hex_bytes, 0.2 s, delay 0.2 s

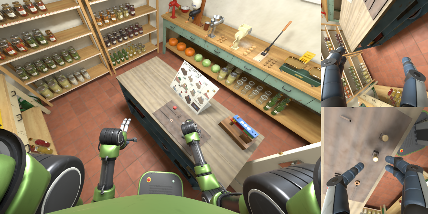R 190 883 339, 0 100 0, -38 0 -92, 48, tips 0 -33 145, 12 32 147, -12 32 146. L -202 717 281, 4 72 69, -4 69 -72, 126, tips 0 75 145, 12 -74 147, -12 -74 147. Base. Camera 987, 0 84 54, 100 0 0

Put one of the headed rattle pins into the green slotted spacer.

7FD7F8830800800800CD680082A7ED8007F47F48007F37F4800800800800800800000800800800800800800800800800800800800
